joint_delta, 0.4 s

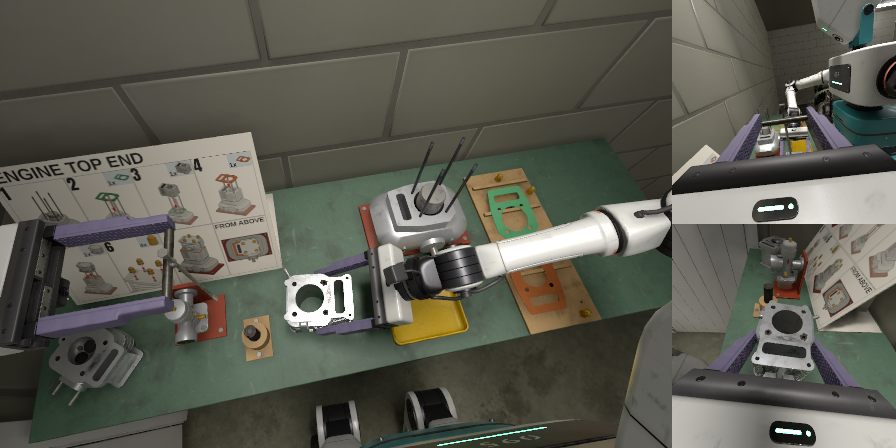R joints 80 26 -110 113 -122 20 17, 358 130 64, 6 79 -61, 100 -8 0, 98. L joints 122 97 -123 97 -4 85 90, 354 305 354, 5 -100 0, -100 -5 0, 83. Torso joints 331. Base. Camera 204 136 708, 44 -7 -90, -14 -99 1

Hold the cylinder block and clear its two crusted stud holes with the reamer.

R500503501502499497500490 L492478491501512505485498 B500500500
